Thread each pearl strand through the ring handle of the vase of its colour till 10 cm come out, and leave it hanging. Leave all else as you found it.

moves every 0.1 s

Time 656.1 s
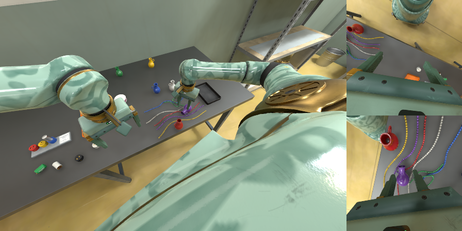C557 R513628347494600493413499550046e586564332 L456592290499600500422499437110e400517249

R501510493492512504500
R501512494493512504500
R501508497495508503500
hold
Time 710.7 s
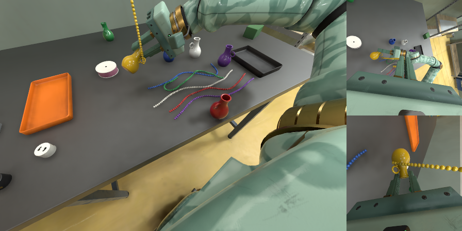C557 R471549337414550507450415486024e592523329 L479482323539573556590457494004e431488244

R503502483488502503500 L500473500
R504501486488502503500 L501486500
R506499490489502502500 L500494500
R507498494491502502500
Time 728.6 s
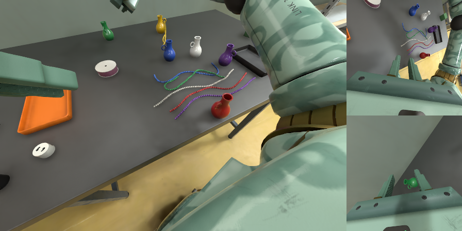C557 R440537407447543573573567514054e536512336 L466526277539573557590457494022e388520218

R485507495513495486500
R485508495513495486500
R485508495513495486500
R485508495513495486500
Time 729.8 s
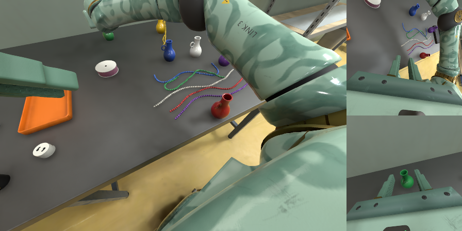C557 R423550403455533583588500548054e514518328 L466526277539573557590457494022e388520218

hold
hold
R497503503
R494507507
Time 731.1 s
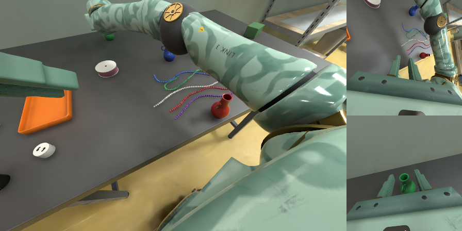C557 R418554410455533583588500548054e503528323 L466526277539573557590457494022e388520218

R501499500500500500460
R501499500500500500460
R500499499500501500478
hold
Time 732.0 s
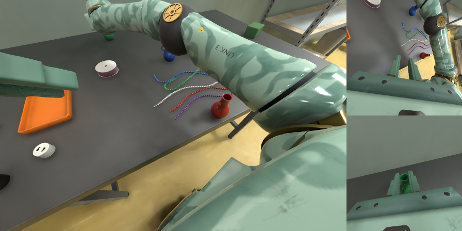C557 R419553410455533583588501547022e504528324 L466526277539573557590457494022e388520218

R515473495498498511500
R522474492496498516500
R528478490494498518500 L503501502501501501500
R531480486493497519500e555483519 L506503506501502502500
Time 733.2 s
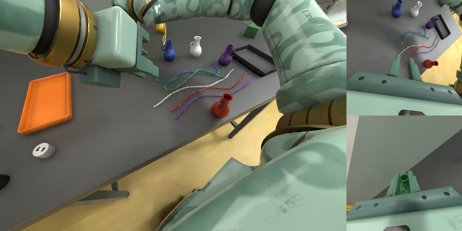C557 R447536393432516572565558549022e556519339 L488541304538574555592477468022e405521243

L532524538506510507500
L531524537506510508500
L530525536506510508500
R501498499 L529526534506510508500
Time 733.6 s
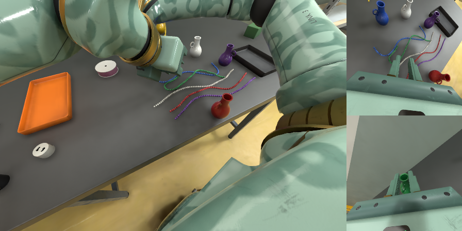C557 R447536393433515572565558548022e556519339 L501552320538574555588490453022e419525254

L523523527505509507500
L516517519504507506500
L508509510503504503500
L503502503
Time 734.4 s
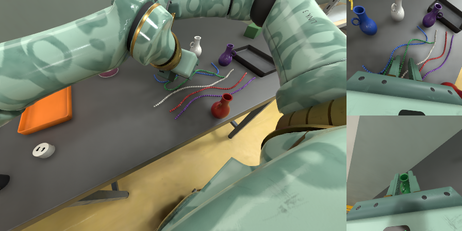C557 R447536393433515572565558548022e556519339 L508561329538574555583500444015e428528259

L500518500
L500514499
R501498499500500501500 L500508499
hold
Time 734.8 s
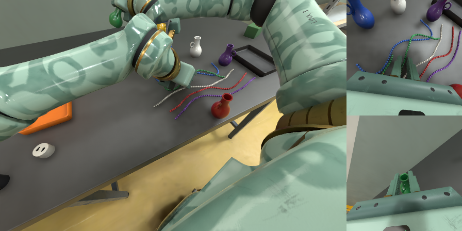C557 R447536393433515572565559548022e556519339 L508567329538574555583500444015e428532259

hold
R500499499
L501500499501500500485
hold
L501500499500500500500
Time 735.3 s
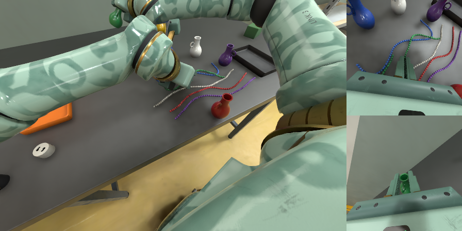C557 R447536393432515572565559548022e556519339 L508567329538574556583501444004e428532259

hold
hold
hold
L496489500499498498500
R500498499500501500500 L490477501499496496500
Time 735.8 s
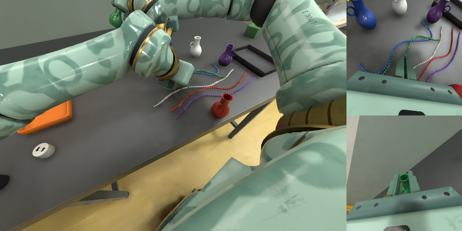C557 R447536393433515572565559548022e556519339 L507565329538574556584498446004e427532258

R500498499 L477469505499494493500
L465468508498492491500
L457469510498491490500
R500499500500500500500 L454470511499491490500
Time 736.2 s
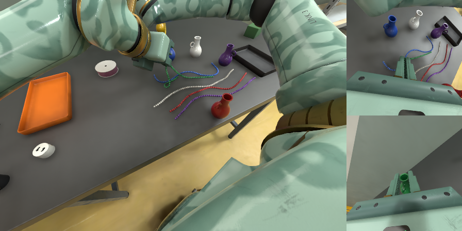C557 R447536393433515573565559548022e556519339 L492552333540570559589486456004e419529254

R500498499 L453471511499491490500
L452471511499491490500
R501498499500500500500 L453471511499492490500
L456469510498492489500
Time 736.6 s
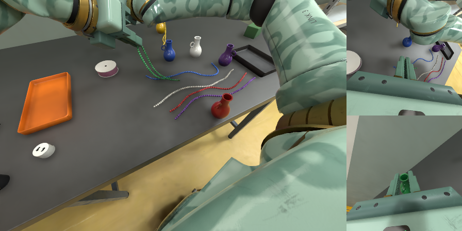C557 R447536393433516573566559548022e556519339 L472540338543565563590472467004e410529248

L465465508498491488500
L475463505498490488500
L487470502498492490500
L495479501499495493500
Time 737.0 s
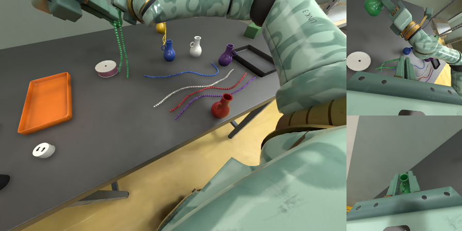C557 R447536394433516573566559548022e556519339 L463527340546560566588456479004e408525246

L500488500500497496500
L501492499
R502498497500500501500 L501494499
R504498494499499502500 L501494499
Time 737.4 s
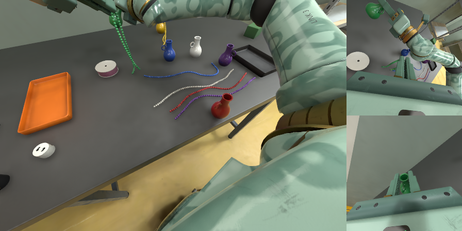C557 R448536393433516573565559548022e556519339 L463523340546559567587454481004e408524246

R509498490497498505500 L501494499
R512498485496498508500 L501494499
R515498479496498510500 L501494499
R515499476495497511500 L501494499
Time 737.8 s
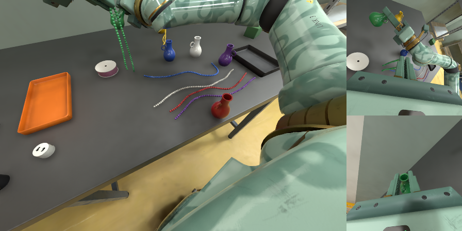C557 R453535386429512570556569546022e563522339 L463521340546559567587454481004e409522246

R515499474494496512500e524509497 L500494499
R514500473494496512500 L501493499
R512500472494496511500 L501486499
R509501472493495511500 L501477499
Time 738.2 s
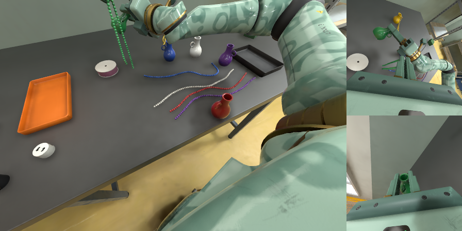C557 R458536375424506565541581541022e573527337 L463517340546559567587454481004e410520246

R508501472493495511500 L500464499
R506502472493495511500 L500453499
R505503472493495510500 L501446499
R503503473493495510500 L500445500
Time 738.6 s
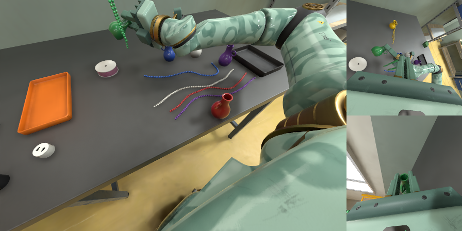C557 R461537363419501559526590534022e578532336 L463497340546559567587454481004e416508247

R502502474493495510500 L500448500
R501502476493495510500 L501456500
R501502478493495510500 L501470499
R500502479492494510500 L500483499
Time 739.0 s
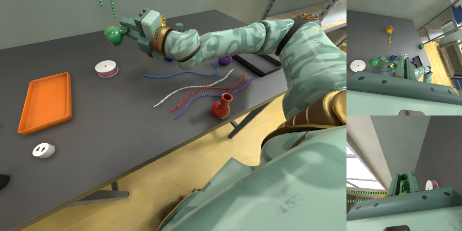C557 R461539354415495553510596525022e580536336 L463481340546559567587454481004e429494247

R500500482493495508500
R500499486494496507500
R500499492497497504500
hold
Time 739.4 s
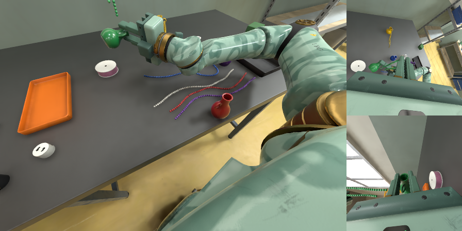C557 R461539349413492549501598519022e581539335 L463481340546559567587454481004e431493247

hold
hold
R501499499500500501500
hold
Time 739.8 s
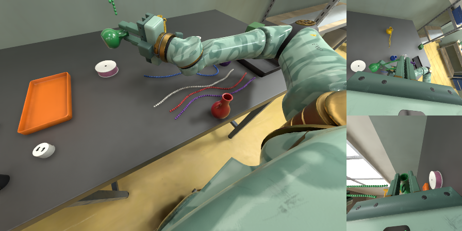C557 R461539349413491549500598519022e581539335 L463481340546558567587454481004e431493247

L501499499
hold
hold
hold
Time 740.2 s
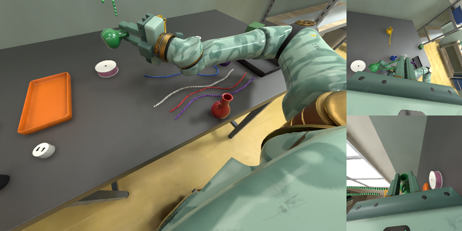C557 R461539349413491549500598519022e581539335 L463481340546558567587454481004e431493247

hold
hold
hold
hold
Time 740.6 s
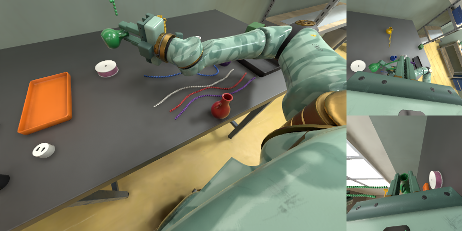C557 R461539349413491549500598519022e581539335 L463481340546558567587454481004e431493247

hold
hold
hold
hold
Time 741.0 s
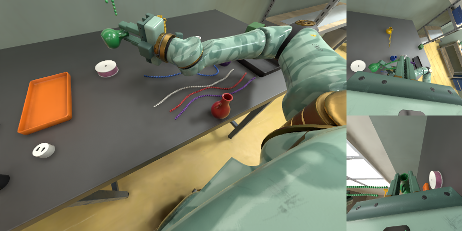C557 R461539349413491549500598519022e581539335 L463481340546558567587454481004e431493247

hold
hold
hold
hold
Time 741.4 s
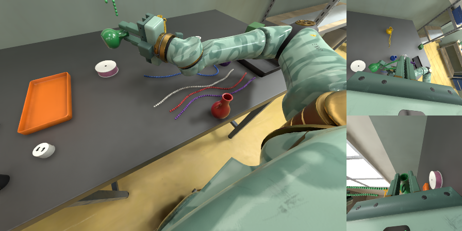C557 R461539349413491549500598519022e581539335 L463481340546558567587454481004e431493247

hold
hold
hold
hold
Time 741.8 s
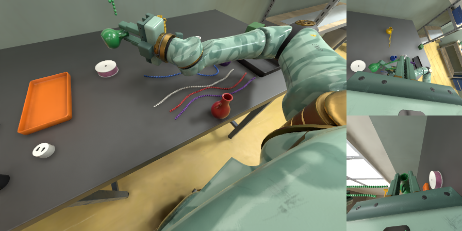C557 R461539349413491549500598519022e581539335 L463481340546558567587454481004e431493247

hold
hold
hold
hold
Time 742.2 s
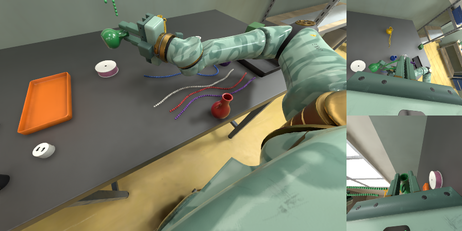C557 R461539349413491549500598519022e581539335 L463481340546558567587454481004e431493247

hold
hold
hold
hold
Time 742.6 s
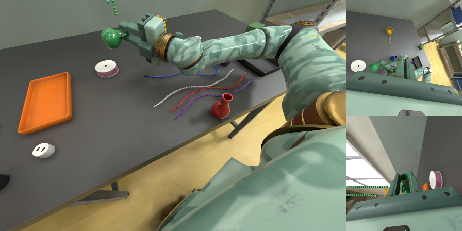C557 R461539349413491549500598519022e581539335 L463481340546558567587454481004e431493247

hold
hold
hold
hold
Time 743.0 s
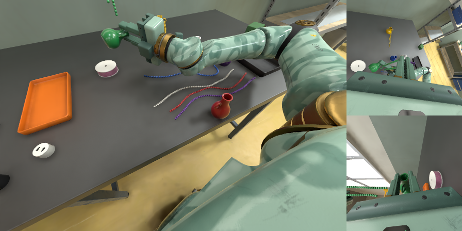C557 R461539349413491549500598519022e581539335 L463481340546558567587454481004e431493247

hold
hold
hold
hold
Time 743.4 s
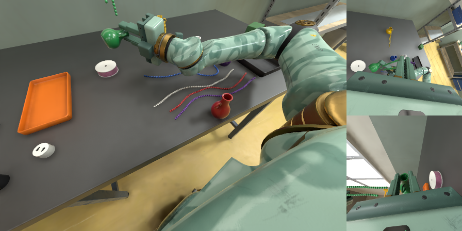C557 R461539349413491549500598519022e581539335 L463481340546558567587454481004e431493247

hold
hold
hold
hold
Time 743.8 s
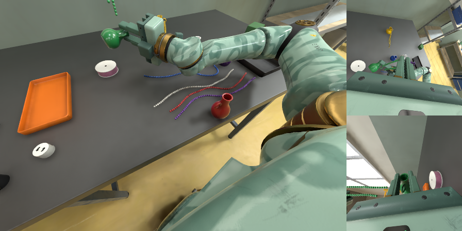C557 R461539349413491549500598519022e581539335 L463481340546558567587454481004e431493247

hold
hold
hold
hold
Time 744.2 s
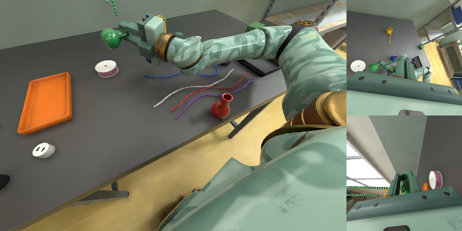C557 R461539349413491549500598519022e581539335 L463481340546558567587454481004e431493247

hold
hold
hold
hold
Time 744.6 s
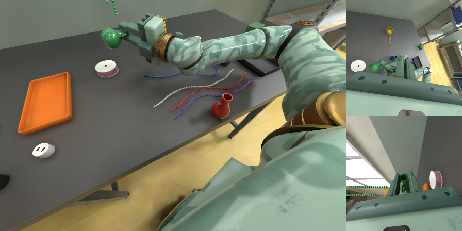C557 R461539349413491549500598519022e581539335 L463481340546558567587454481004e431493247

hold
hold
R499498501 L500501499
R498498502 L500504499
L500510499
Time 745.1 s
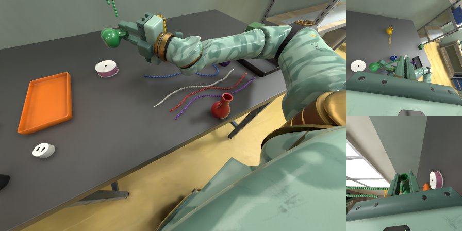C557 R461539350413491549500598519022e581539335 L463481340546558567587455481004e430494247

L501515499
L501515499
L501512499
L500507499
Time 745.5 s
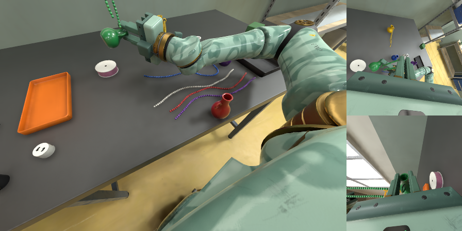C557 R461539350413491549500598519022e581539335 L463488340546558567587454481004e424499247

hold
hold
hold
hold
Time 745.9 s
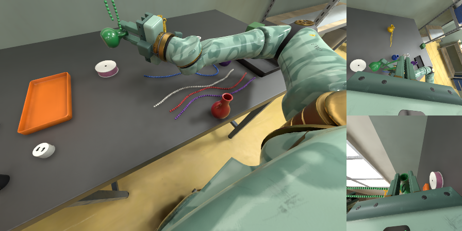C557 R461539350413491549500598519022e580539335 L463488340546559567587454481004e423499247

hold
R500499499 L501501499
R500499498 L501504499
L500505499
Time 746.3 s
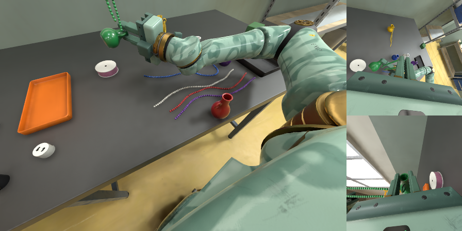C557 R460539350413491549500598519022e580539335 L463489340546559567587454481004e423500247

L500504499
L500503499
L500504499
L500505499
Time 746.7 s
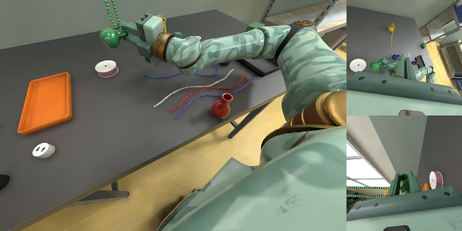C557 R460539349413491549500598519022e580539335 L463491340546559567587454481004e421501247

L501506499
L501512499
L501519499
L500527499e486523502
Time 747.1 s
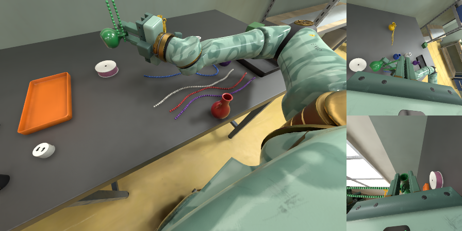C557 R460539349413491549500598519022e580539335 L463497340545559567587455481004e418505247

L500534499
L500540499
L500543498
L501541498
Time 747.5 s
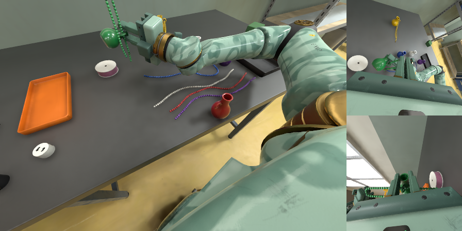C557 R461539349413491549500598519022e580539335 L463513340545558567587455481004e411517246

L501536499
L500528499
L501520499
L501511499
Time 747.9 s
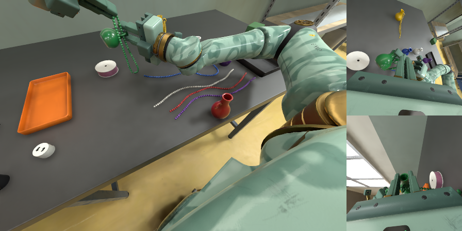C557 R461539349413491549500598519022e580539335 L463526340546559567587454481004e408526246

hold
L500499499
hold
hold
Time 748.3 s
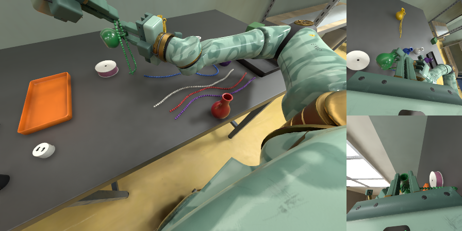C557 R460539349413491549500598519022e580539335 L463527340546559567587454481004e407526246

hold
hold
hold
hold
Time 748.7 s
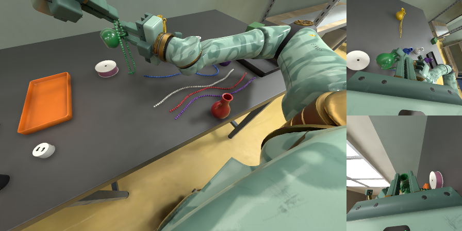C557 R460539349413491549500598519022e580539335 L463527340546559567587454481004e407526246

hold
hold
hold
hold
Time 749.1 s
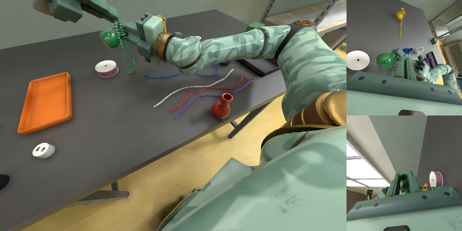C557 R460539349413491549500598519022e580539335 L463527340546559567587454481004e407526246

hold
hold
hold
hold
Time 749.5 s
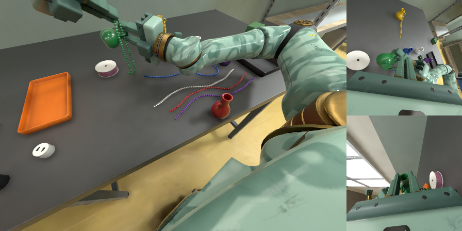C557 R460539349413491549500598519022e580539335 L463527340546559567587454481004e407526246

hold
hold
hold
hold
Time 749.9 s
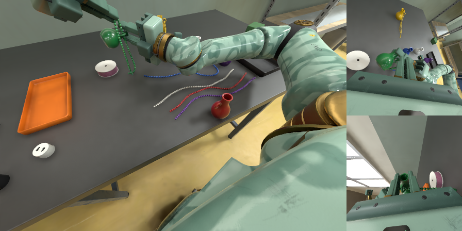C557 R460539349413491549500598519022e580539335 L463527340546559567587454481004e407526246

hold
hold
L500499499500500500518
hold
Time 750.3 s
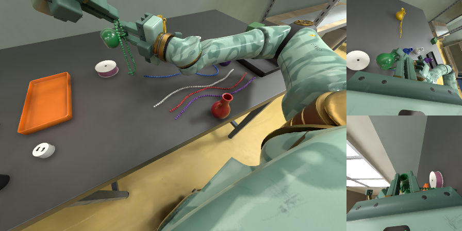C557 R460539349413491549500598519022e580539335 L463527340546559567587454481018e407526246

hold
hold
R500499500 L500498498
R500499502501501499500 L496493491
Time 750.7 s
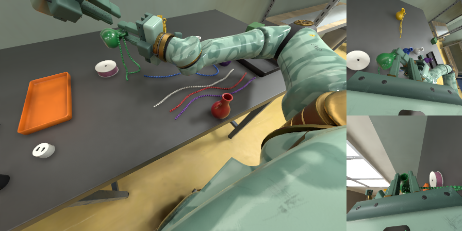C557 R460539350413491549500598519022e580539335 L463527340546559567587454481022e407526245

R499499505502502497500e496493501 L490487482
R497498511505504494500 L485481470
R495498518508506491500 L482479461
R492499525509507488500 L482481456
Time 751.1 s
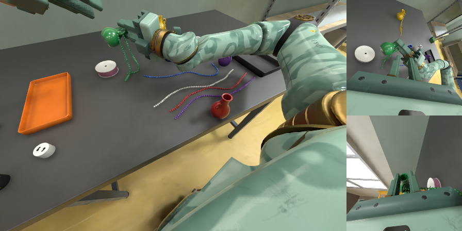C557 R459539355415495553510596526022e578537336 L457521329545558567587454481022e400524238

R491498530510507487500 L485484458
R490498532510507487500 L489489467
R489498533510507486500 L494493478
R486500532510507486500e477484505 L497497489
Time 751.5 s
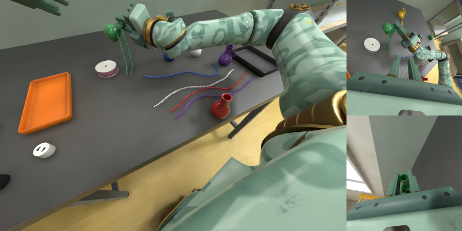C557 R454539368421503561532587537022e571532338 L452516315545558567587454481022e393523228

R483500531510506486500e474482504
R481500529509506485500
R480500527509506484500
R479503525508505484500
